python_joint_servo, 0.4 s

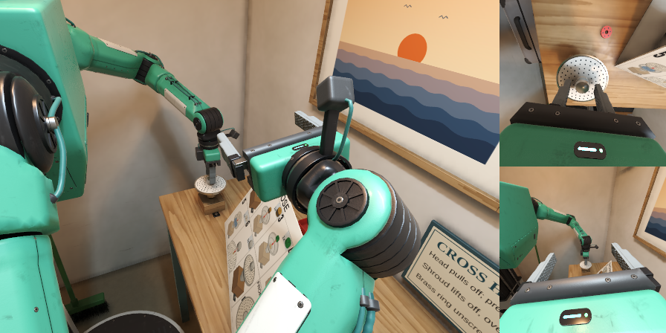R joints 0 49 24 128 135 -74 124, 387 -271 1395, 9 99 -7, 98 -8 17, 110. L joints 60 46 -91 115 61 -79 -114, 454 181 1000, 1 0 -100, -13 -99 0, 46. Torso joints 876. Base. Camera 204 -585 1571, 39 74 -55, 90 -43 5
right.servo_j([-0.006, 0.849, 0.423, 2.240, 2.350, -1.295, 2.166])
right.gripper.move(0.110)
left.servo_j([1.048, 0.797, -1.591, 2.013, 1.057, -1.374, -1.997])
left.gripper.move(0.046)
torso.move(0.876)
base.move(0.000, 0.000, 0.000)

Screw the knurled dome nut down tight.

left.servo_j([1.134, 0.840, -1.528, 2.140, 1.164, -1.484, -1.957])
